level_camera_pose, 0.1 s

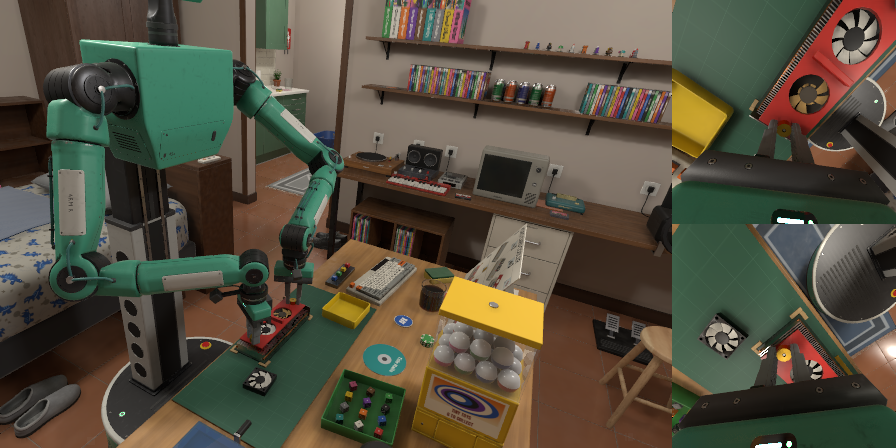R -157 708 812, -1 100 0, -55 0 84, 20. L -70 709 985, 1 100 0, -100 1 2, 20. Camera 773, 3 41 91, 100 -8 0
R461677453499600500445500584020 L482677496501600500400501502020

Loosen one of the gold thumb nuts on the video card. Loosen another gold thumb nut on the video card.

R461677453499600500418500557000 L482677496501600500407501463000
